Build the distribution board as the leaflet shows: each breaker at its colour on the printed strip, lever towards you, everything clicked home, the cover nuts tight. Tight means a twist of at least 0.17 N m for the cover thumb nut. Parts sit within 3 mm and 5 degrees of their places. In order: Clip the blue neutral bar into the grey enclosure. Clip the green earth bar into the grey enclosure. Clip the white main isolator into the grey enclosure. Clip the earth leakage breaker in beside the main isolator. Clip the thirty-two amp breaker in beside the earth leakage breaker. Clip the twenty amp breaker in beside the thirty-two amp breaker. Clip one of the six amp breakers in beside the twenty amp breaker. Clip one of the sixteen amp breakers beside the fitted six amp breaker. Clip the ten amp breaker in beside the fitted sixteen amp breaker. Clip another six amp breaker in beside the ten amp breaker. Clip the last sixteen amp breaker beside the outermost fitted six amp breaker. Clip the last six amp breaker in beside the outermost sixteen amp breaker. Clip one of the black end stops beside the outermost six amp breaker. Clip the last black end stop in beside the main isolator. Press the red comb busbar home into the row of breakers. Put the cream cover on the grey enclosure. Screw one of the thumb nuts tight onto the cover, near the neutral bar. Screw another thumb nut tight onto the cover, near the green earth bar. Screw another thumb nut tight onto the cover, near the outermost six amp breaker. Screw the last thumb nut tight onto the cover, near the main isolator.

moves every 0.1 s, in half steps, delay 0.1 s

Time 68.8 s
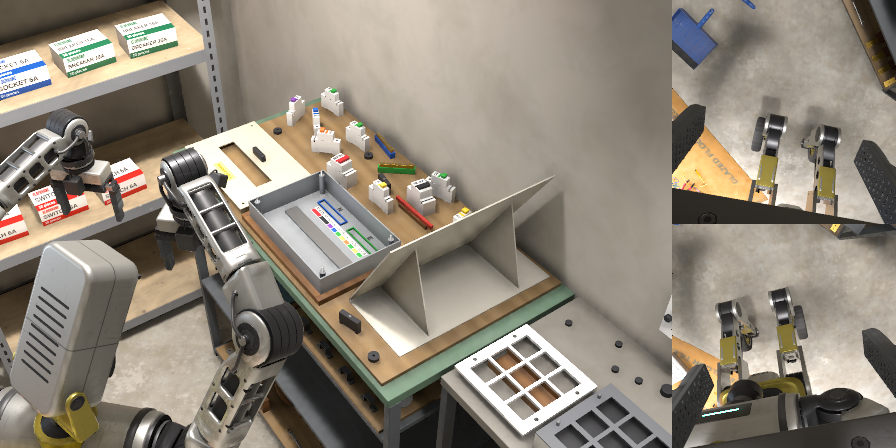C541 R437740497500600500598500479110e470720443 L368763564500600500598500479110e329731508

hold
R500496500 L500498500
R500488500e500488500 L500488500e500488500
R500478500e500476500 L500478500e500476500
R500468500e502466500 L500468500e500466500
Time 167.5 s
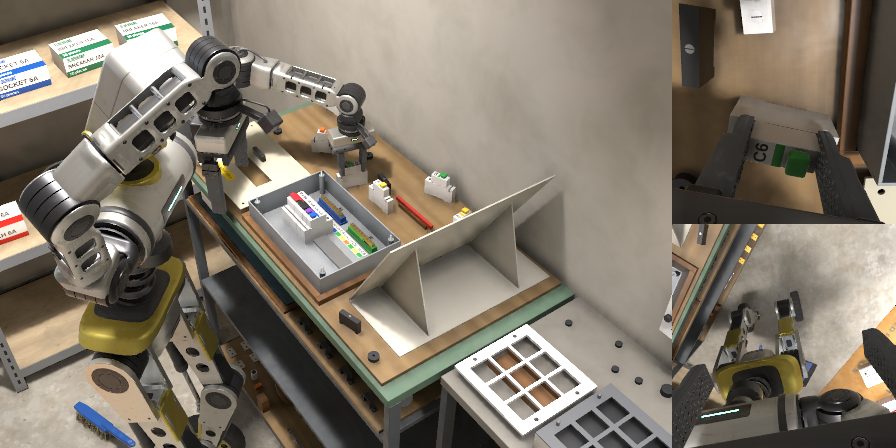C541 R455691493500600500481500402110e402670458 L504806654500600501405501469044e435739672

L498416494
L494402482500498500500
L488406458498494500500
L479422434498490500500
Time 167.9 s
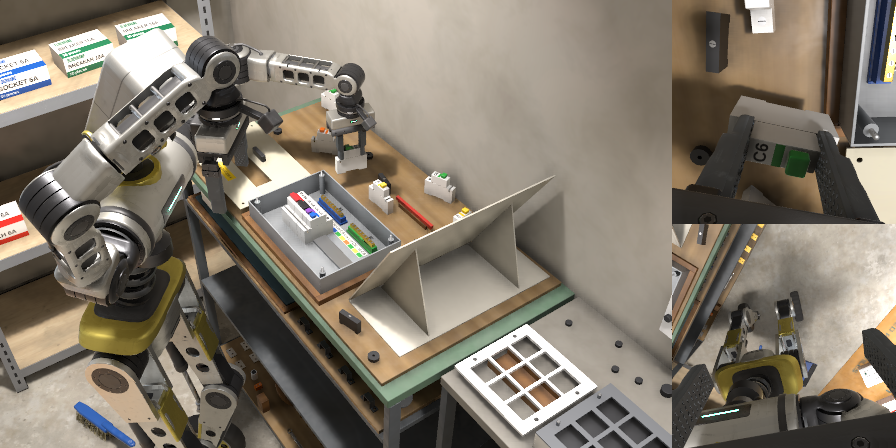C541 R455691493500600500481500402110e402670458 L503790652501600501405501468044e434737672

L469450408500488502500
L465476390500486502500
L463492382500484500500
L461498380500484500500
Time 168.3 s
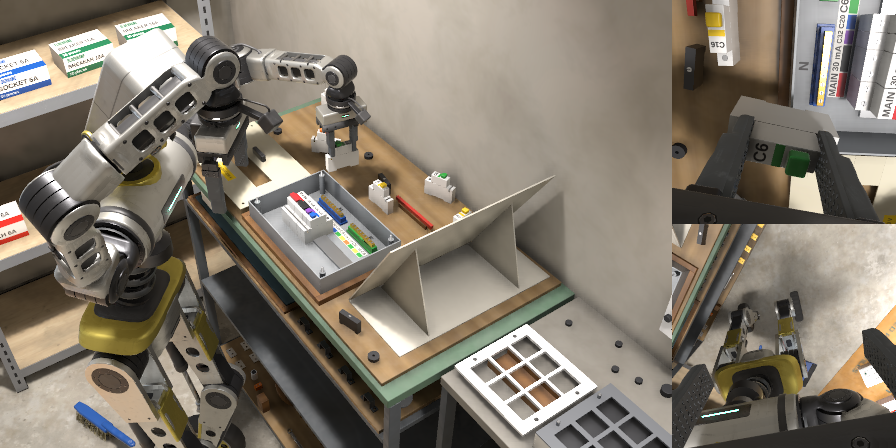C541 R455691493500600500481500402110e402670458 L497778634500600501408501460044e438738671

L461500378498484500500
L463504382498484502500e568524465
L469524402498486502500e560524461
L477548426500490500500
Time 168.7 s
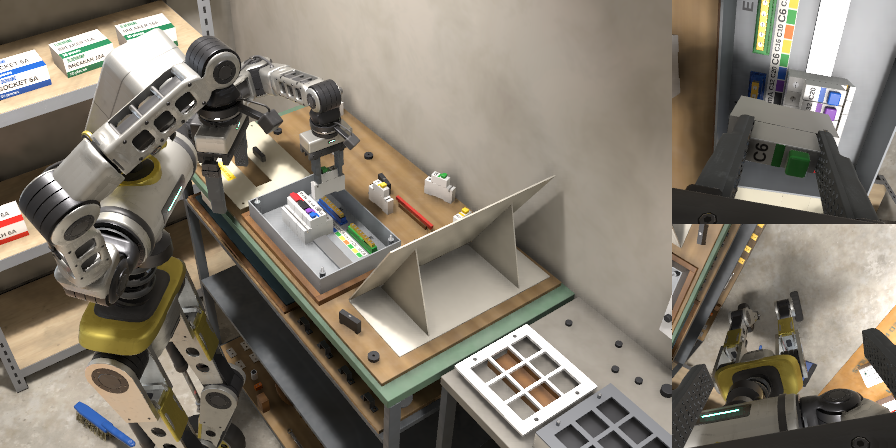C541 R455691493500600500481500402110e402670458 L489778608500600501414501449044e450743665

L486570460
L496582488
L500578500498500500500
L500564500
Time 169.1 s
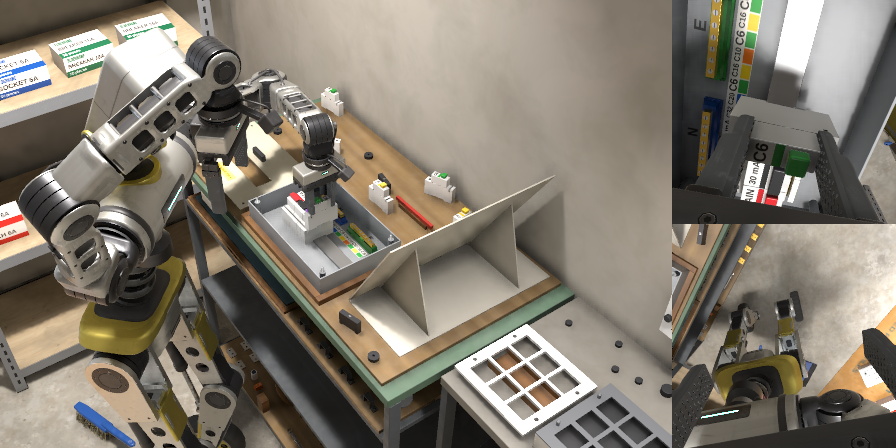C541 R455691493500600500481500402110e402670458 L486792598500600501416501446044e455749661

L500536500
hold
hold
L500498500
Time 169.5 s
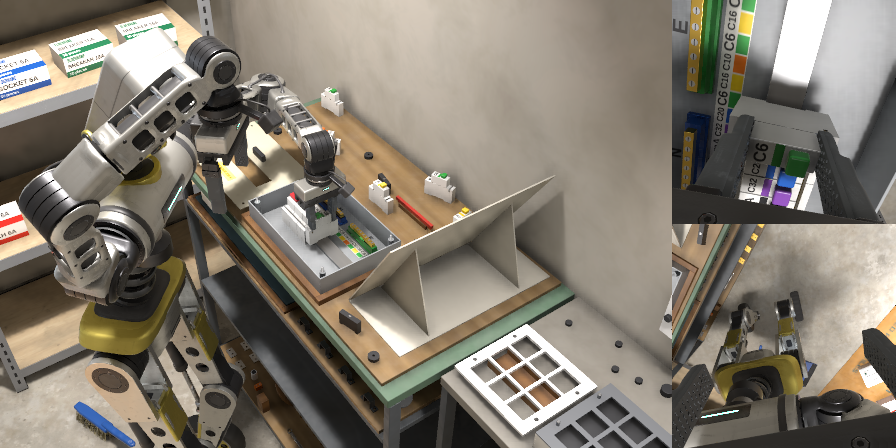C541 R455691493500600500481500402110e402670458 L486801598500600500416500446044e453751662

hold
hold
hold
L502498500
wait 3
L496506504
L492514508
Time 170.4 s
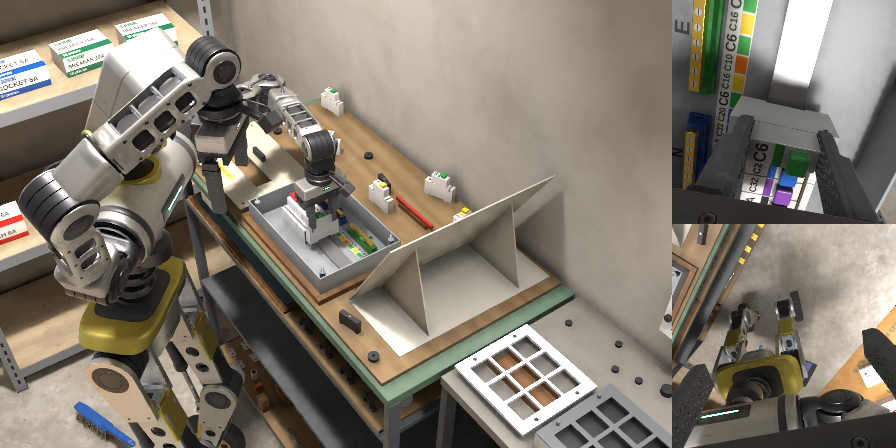C541 R455691493500600500481500402110e402670458 L486800598500600500416500446044e453751662

L494520508
L496522504
L498524500
L500524500
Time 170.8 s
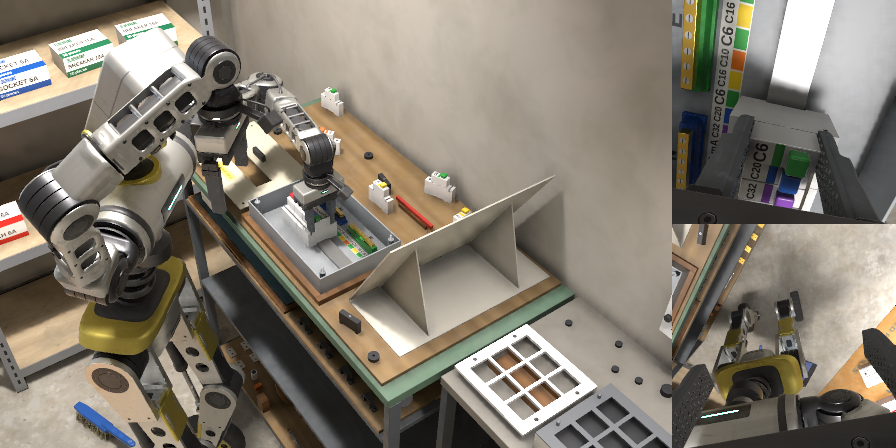C541 R455691493500600500481500402110e402670458 L485804599501600500416500446044e451751663

L500526500
hold
hold
L498510500
L498498500
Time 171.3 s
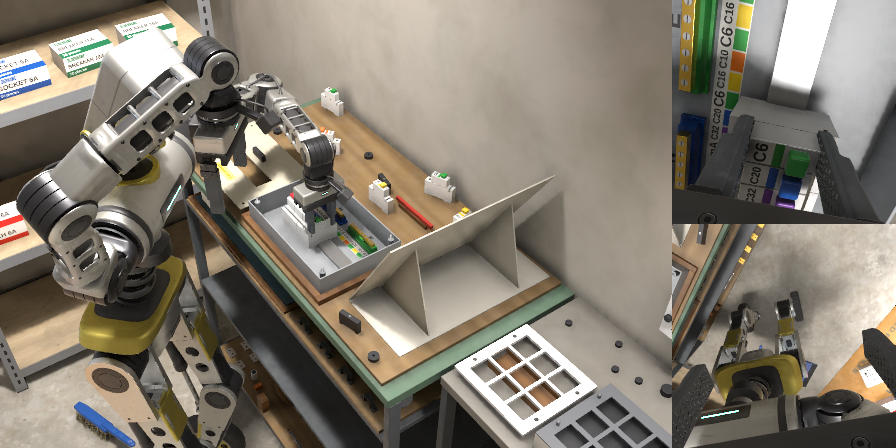C541 R455691493500600500481500402110e402670458 L485805599501600500416501446044e452752663

L498496500
hold
hold
hold
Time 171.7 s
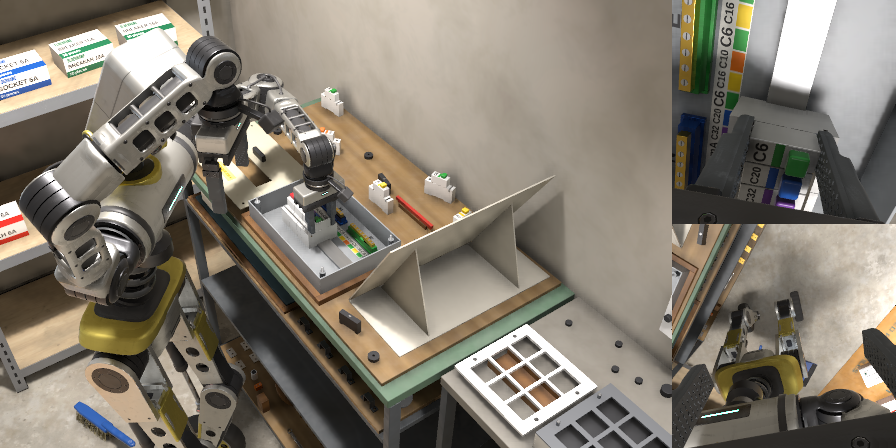C541 R455691493500600500481500402110e402670458 L485805599501600500416501446044e452752663

L498496500498500500511
hold
hold
hold
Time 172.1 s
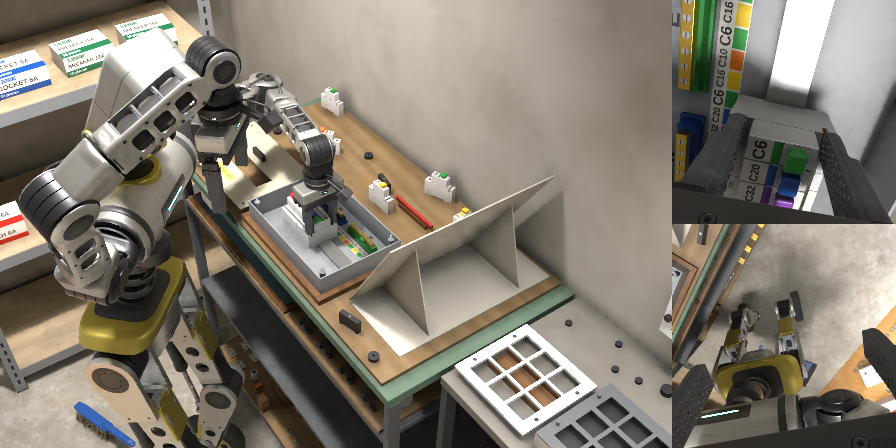C541 R455691493500600500481500402110e402670458 L485804599500600500416500446055e451752663

L502496500
L504472502500496502500
L506446506500492500500
L518430518500478500500
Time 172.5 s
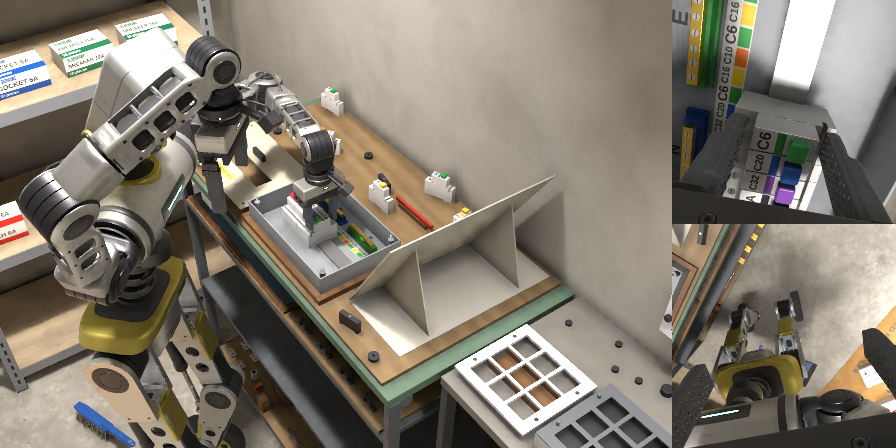C541 R455691493500600500481500402110e402670458 L485800599500600500417500444055e451751663

L534426532500458500509
L552438548500436500500
L567460559500420500500
L573480567500412502500
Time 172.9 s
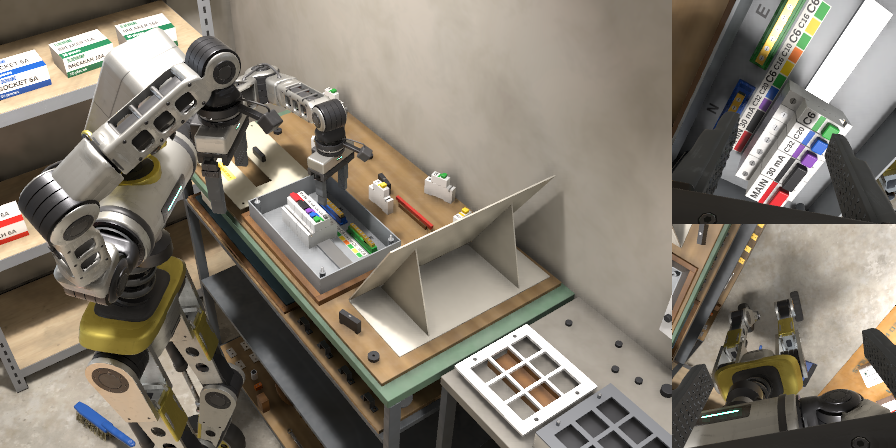C541 R455691493500600500481500402110e402670458 L494786607500600500444500417064e451746664

L573494567500412500500
L573502567502412500500e508498496
L573508567502412500500e514498492
L571524563502414500500
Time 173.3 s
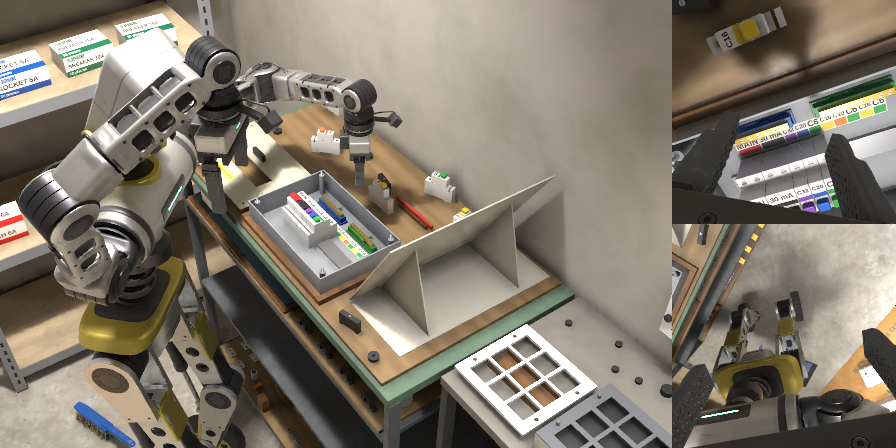C541 R455691493500600500481500402110e402670458 L510784622499600500508500400064e452745663

L565540557500424498500
L544554540500448498500
L524556522502472498500
L508536508502488498500
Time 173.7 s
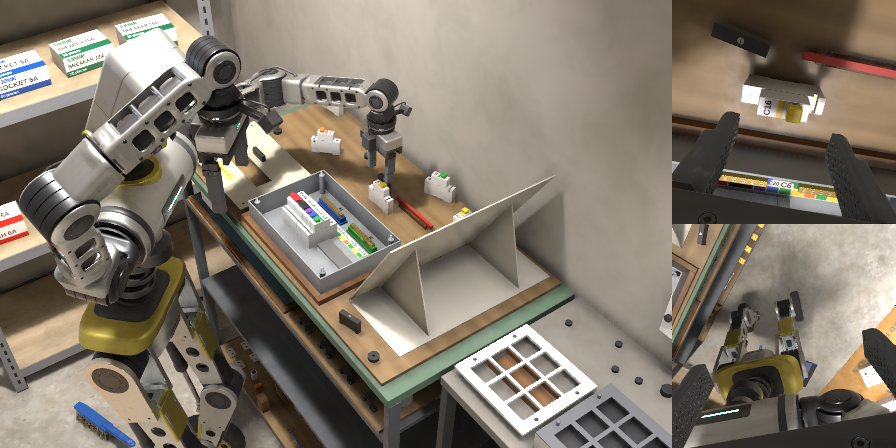C541 R455691494500600500481500402110e402670458 L522793633499600499554500416064e456748661

L502512502
L500502500
hold
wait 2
L500522500500502502500
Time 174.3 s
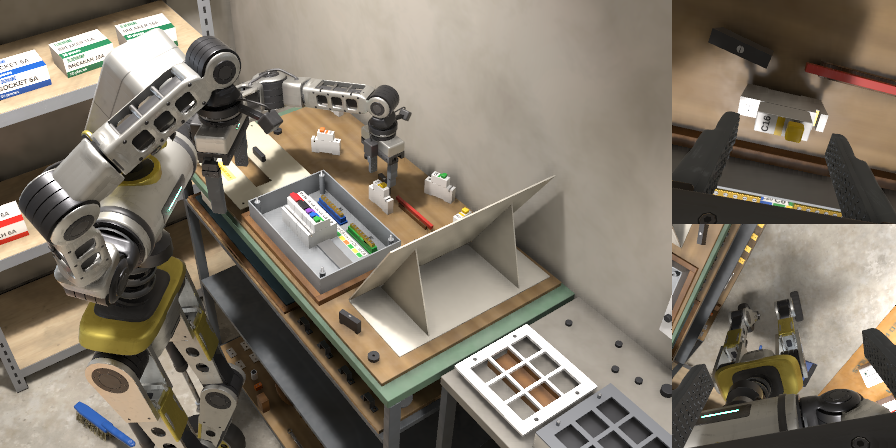C541 R455691493500600500481500402110e402670458 L522796633500600500556500417064e456749661

L500542500
L500546500
L500540498
L500524498
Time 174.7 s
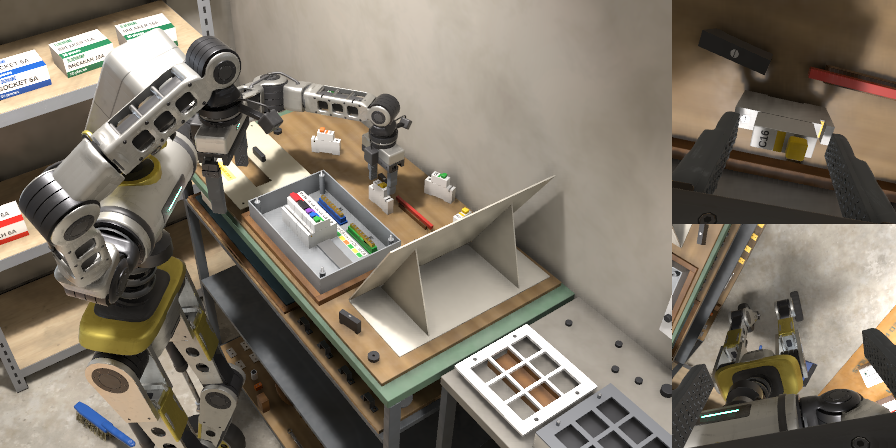C541 R455691493500600500481500402110e402670458 L522803634499600500556500417064e456751660

hold
hold
L500498500500500500490
hold
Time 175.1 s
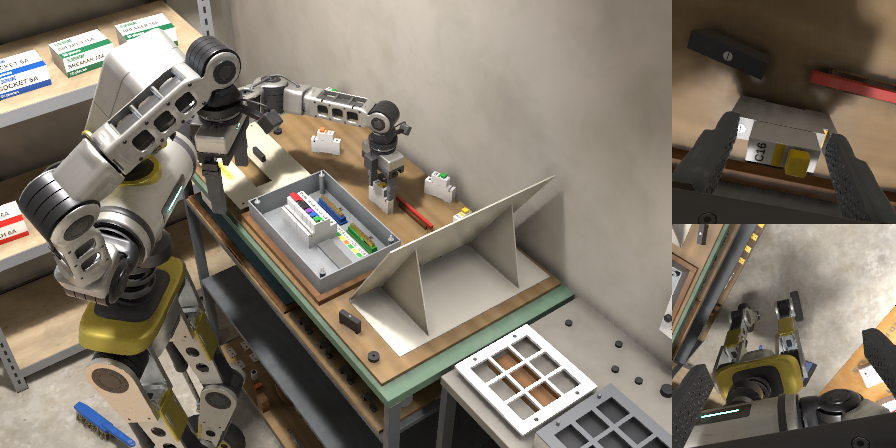C541 R455691493500600500481500402110e402670458 L522807633499600500556500417064e455752660

hold
hold
L500500500500500500460
L500500500500500500460
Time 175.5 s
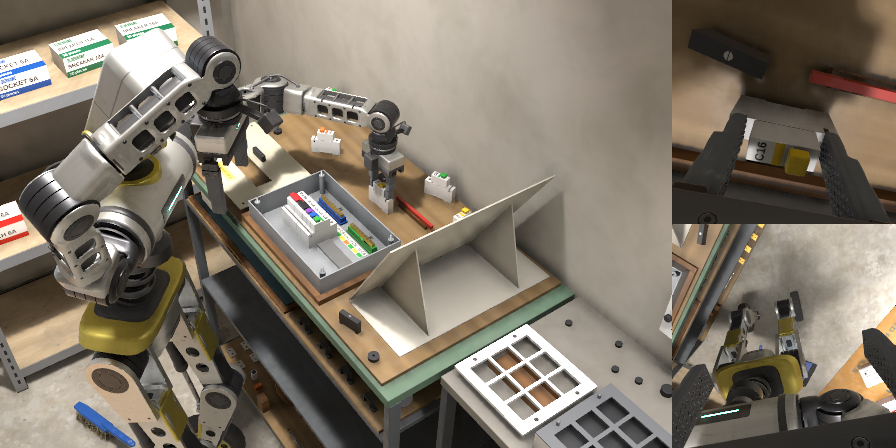C541 R455691493500600500481500402110e402670458 L522806633499600500556500417054e455752660

L500500500500500500490
L500500500500500500490
L500500500500500500490
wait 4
L500472500
L500442500
L496416496500506500500
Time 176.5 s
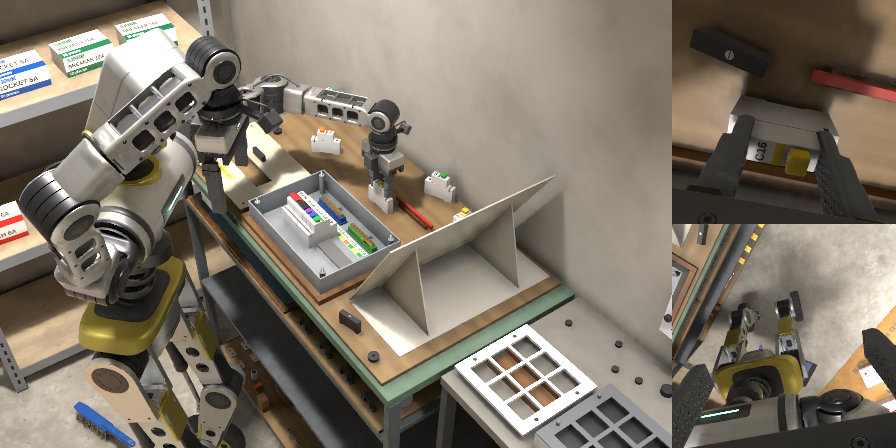C541 R455691494500600500481500402110e402670458 L522804633499600500556500417044e456751660

L490404486500514500500
L474406470500534500500
L458422450500556500500e498474506
L445448436500574500500
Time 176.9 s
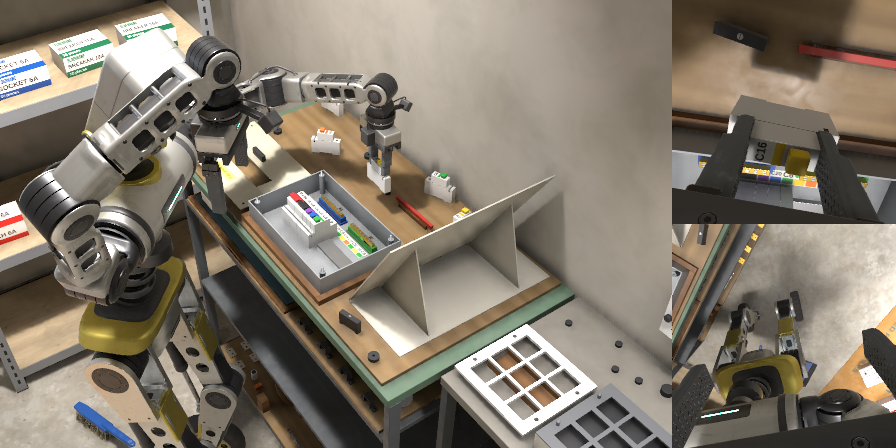C541 R455691493500600500481500402110e402670458 L519785630500600500544500410044e456747661

L437474427500584500500
L433492423500588502500
L433498423500590502500
L433502421500590502500
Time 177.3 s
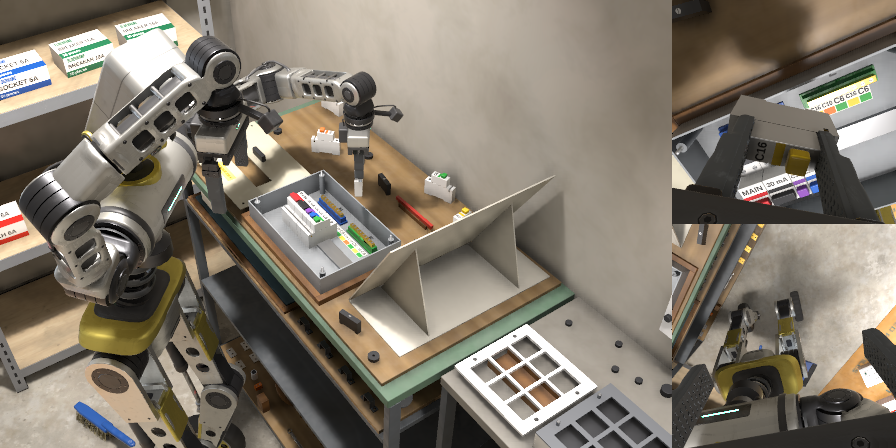C541 R455691493500600500481500402110e402670458 L506777615500600501485501401044e456744661

L435508423500588500500e516500488
L441526433500578500500e512498492
L451548444498564502500e510508490
L470568464498540502500
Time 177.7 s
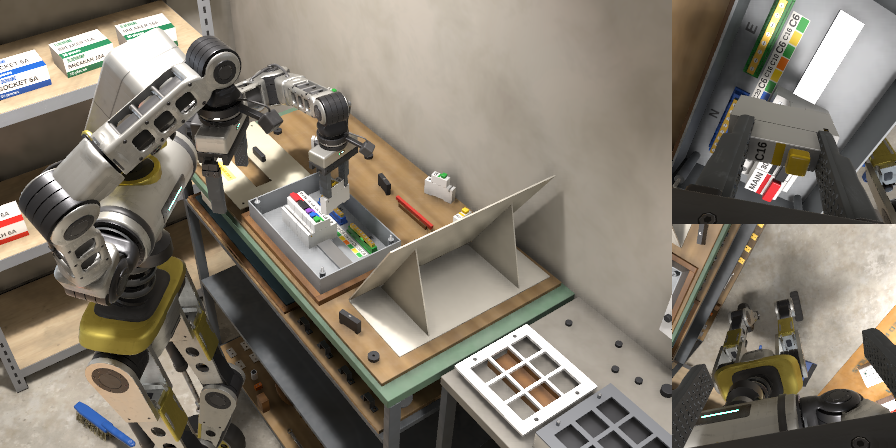C541 R455691493500600500481500402110e402670458 L492780599501600501428501430044e459745659

L488580484500518500500
L496576496500506500500
L498562498
L500536500
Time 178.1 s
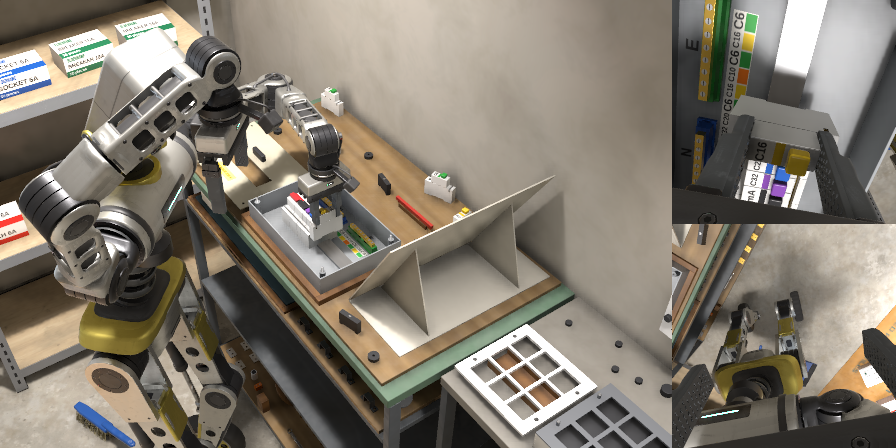C541 R455691493500600500481500402110e402670458 L488796594500600501416500446044e458750659

hold
hold
hold
L498508504
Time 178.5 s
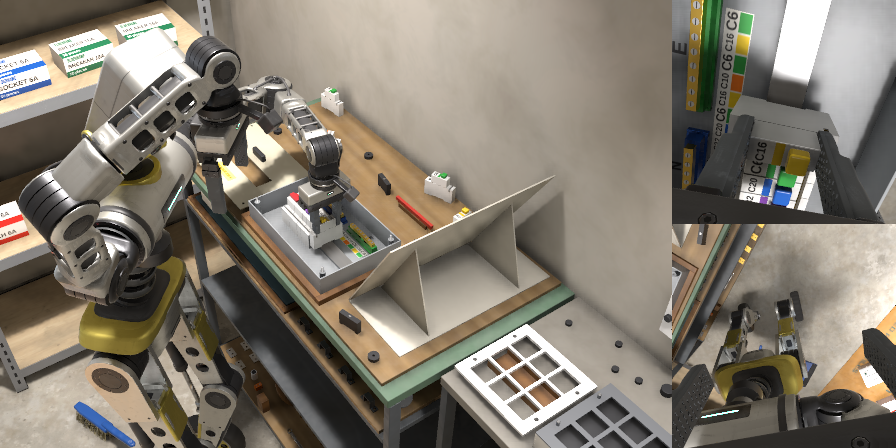C541 R455691493500600500481500402110e402670458 L488801594500600500416500446044e457751659

L494516508
L494520508502498502500
L498522504
L500524500500500500500
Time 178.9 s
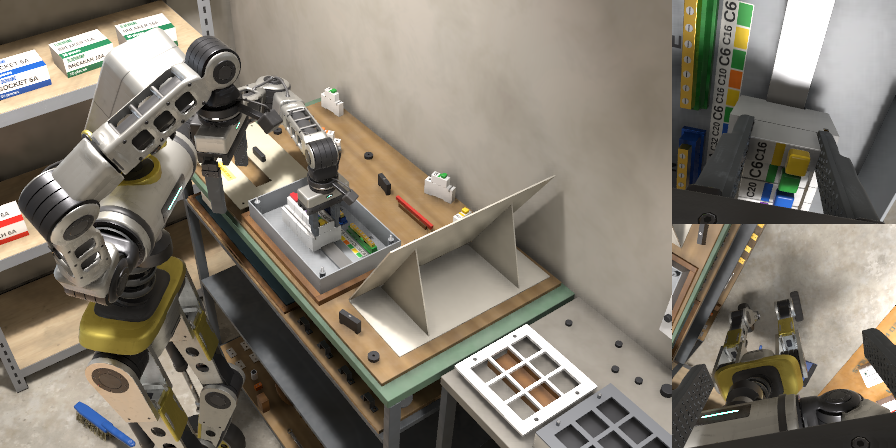C541 R455691494500600500481500402110e402670458 L487804595499600501416500445044e456752660

L500526500
L500528500
hold
hold
hold
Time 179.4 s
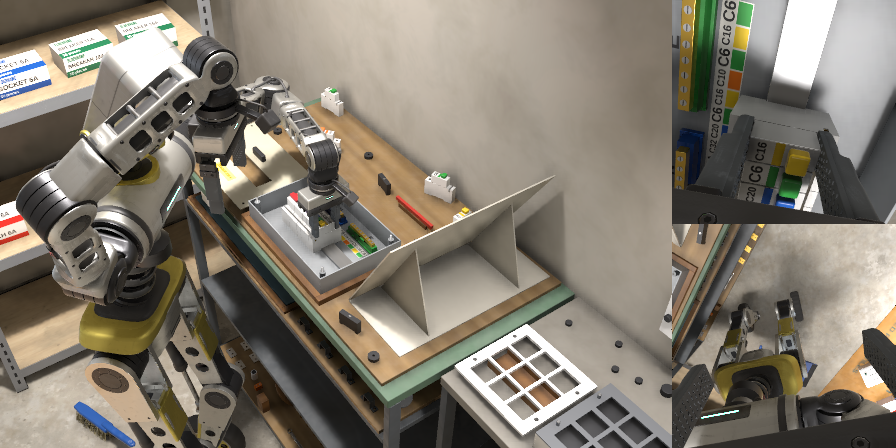C541 R454691493500600500481500402110e402670458 L487805595500600501416500445044e456752660

L500512498
L500498498
L500496498
hold
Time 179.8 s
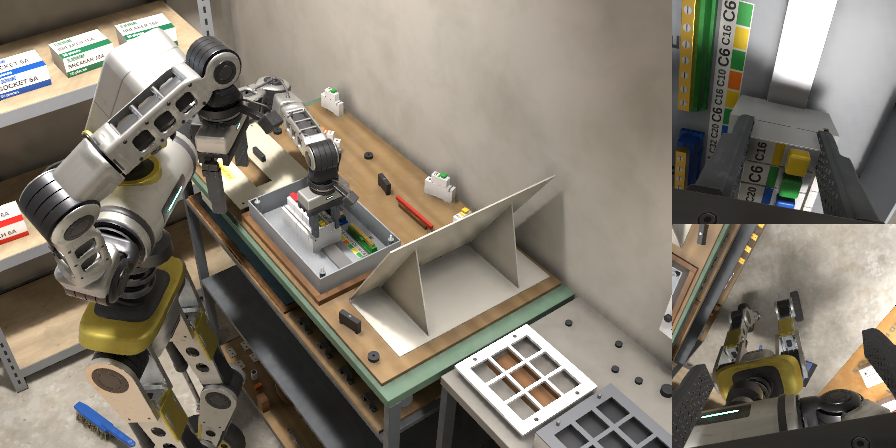C541 R455691494500600500481500402110e402670458 L487805595500600501416500445044e456752660

hold
hold
L500496498500500500511
hold
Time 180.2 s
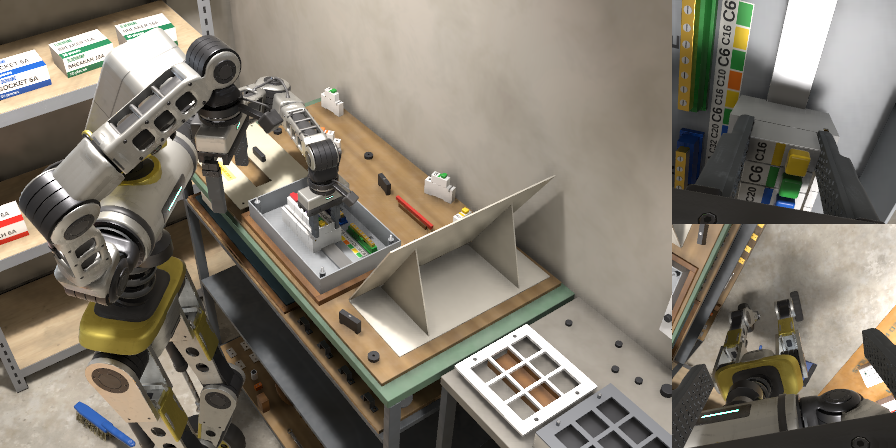C541 R455691494500600500481500402110e402670458 L487805595500600501416500445047e456752660

L500498500
hold
L500496502
L500472504500502500500
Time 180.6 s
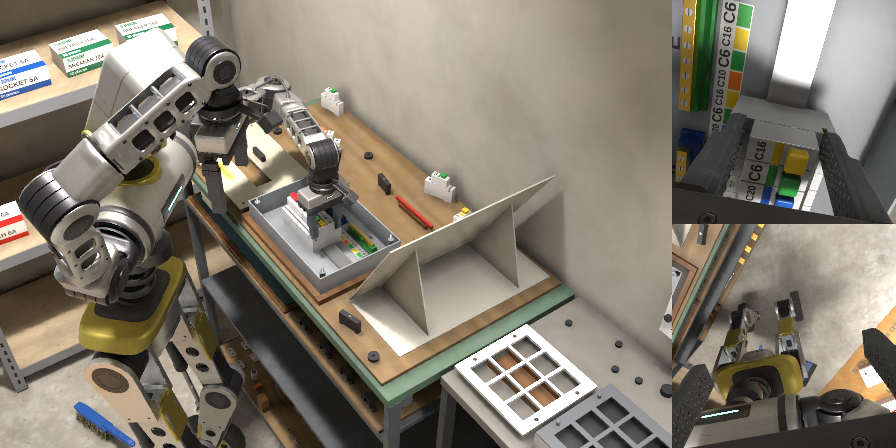C541 R455691493500600500481500402110e402670458 L487804595500600501416500445055e456752659

L500446510
L498436536500508500500
L499438568500518500509
L499462598500526500500
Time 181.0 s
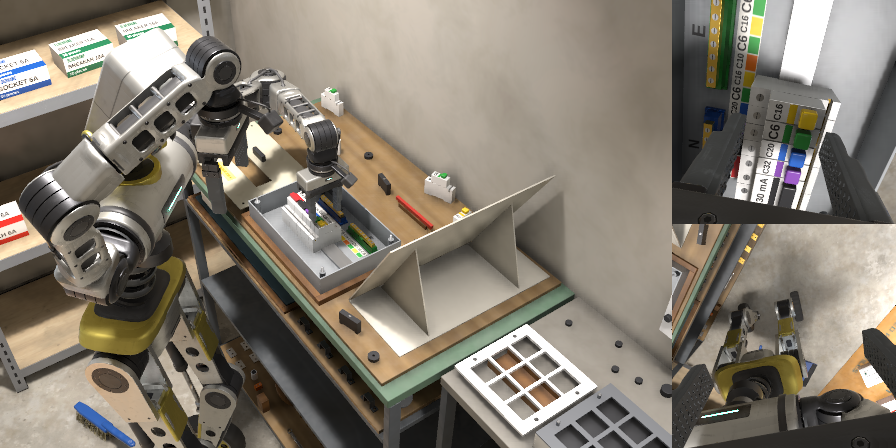C541 R455691493500600500481500402110e402670458 L487793601500600501414500449055e454748662

L499486618500530502500
L499498626500530502500
L499500628500532500500
L499500628500532500500
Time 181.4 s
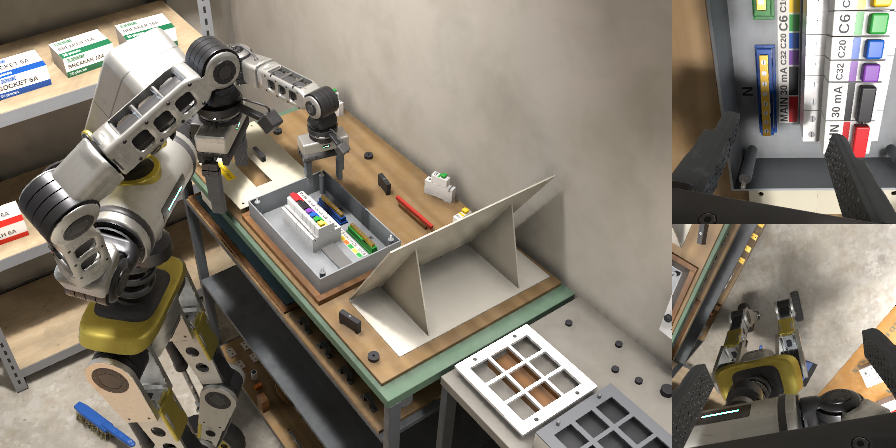C541 R455691493500600500481500402110e402670458 L487789626500600500405500469064e435737672

L499500626500532500500e430466511
L499502626500534500500e446476504
L499500626500534500500e456482502
L499500626500532500500
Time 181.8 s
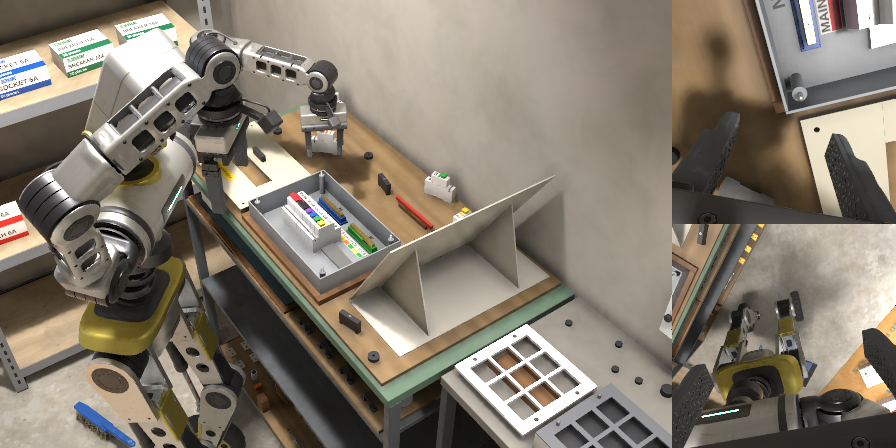C541 R455691493500600500481500402110e402670458 L487789654499600500400499493064e419729675

L499502626502532498500
L499508624502532500500
L499516616502530500500
L501532584500524500500
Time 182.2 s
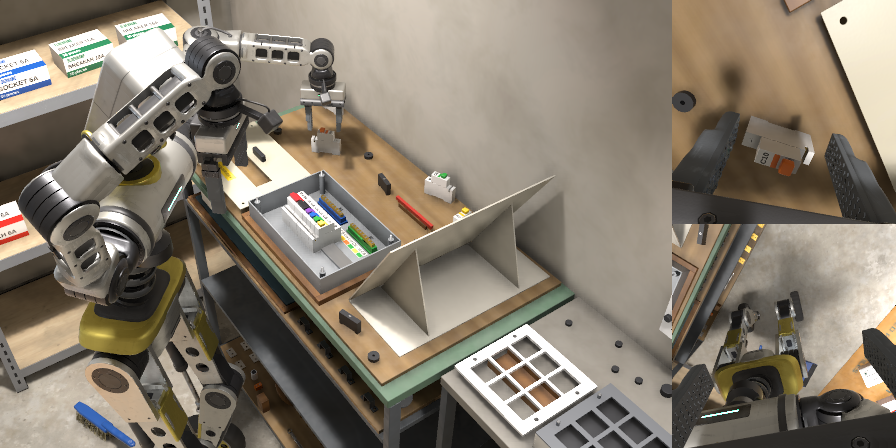C541 R455691493500600500481500402110e402670458 L487790682500600500401500516064e415727675

L500540552500516500500
L500528524
L500510506
hold
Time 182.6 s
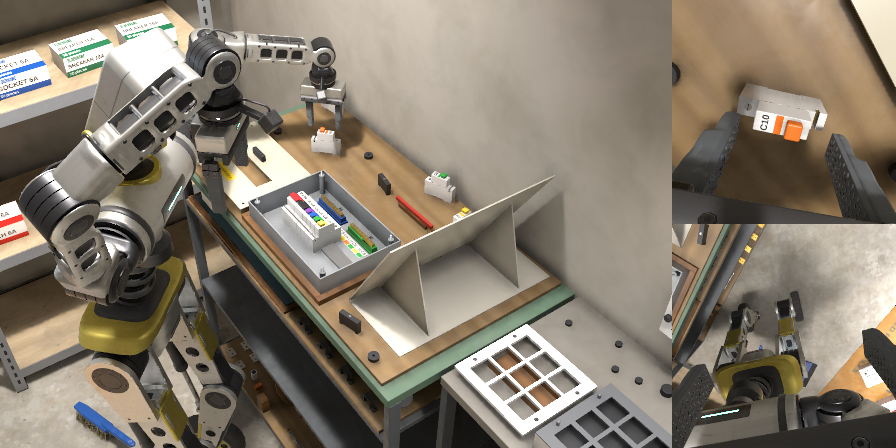C541 R455691493500600500481500402110e402670458 L487796692500600499403500526064e418728675

hold
hold
hold
L502520500
L502542500
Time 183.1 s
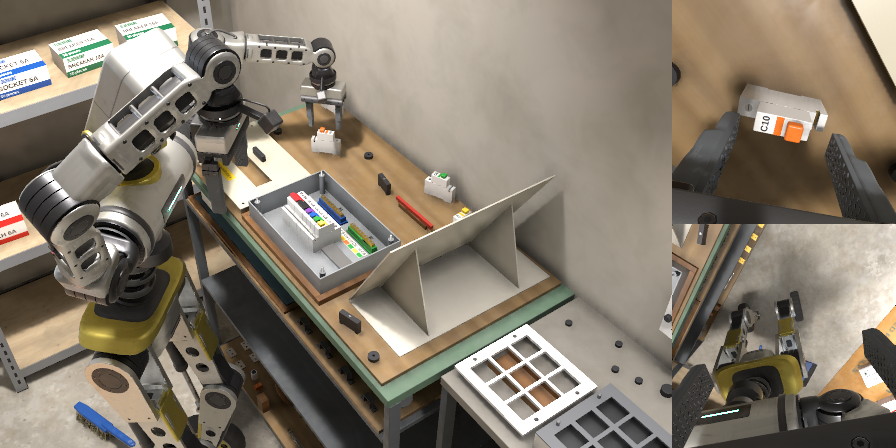C541 R455691493500600500481500402110e402670458 L487796692500600500403500526064e418728675

L502548500502500500500
L500540500
L500522500
L500508500
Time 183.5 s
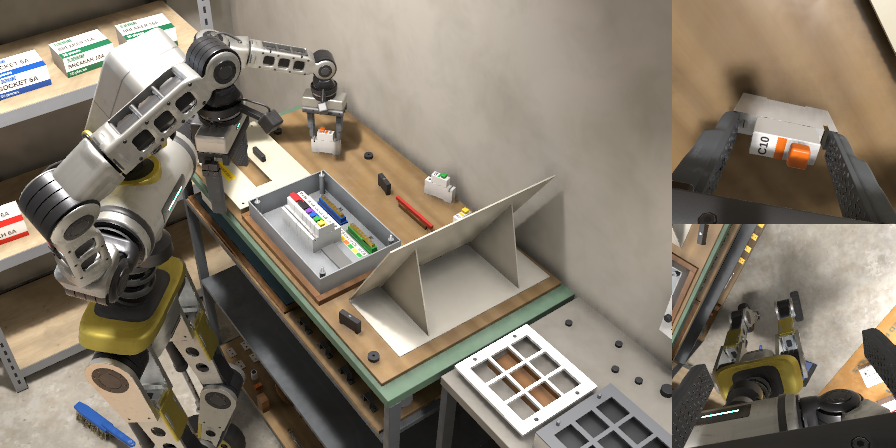C541 R455691493500600500481500402110e402670458 L487805692500600501403500526064e420729675

hold
L500500500500500500490
hold
hold
